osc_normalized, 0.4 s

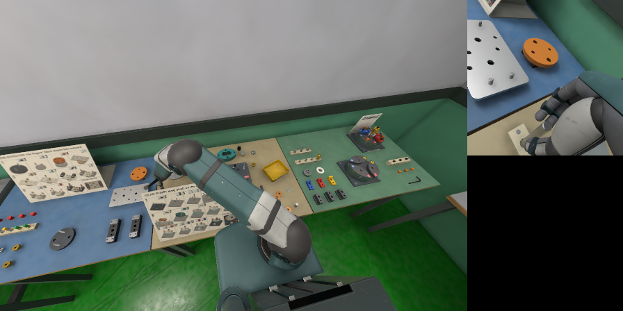R 490 487 85, -20 12 -97, 87 47 -12, 24, tips 15 27 124, 21 66 125, 4 66 125. Base. Camera 13 158 900, 59 -12 -80, -20 -98 0

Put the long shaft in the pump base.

[-0.004, -0.005, -0.015, 0.000, 0.000, 0.000, 0.54, 0.000, 0.020, 0.000, 0.000, -0.016, -0.002, 0.000, -0.012, 0.002, 0.000, 0.000, 0.000]
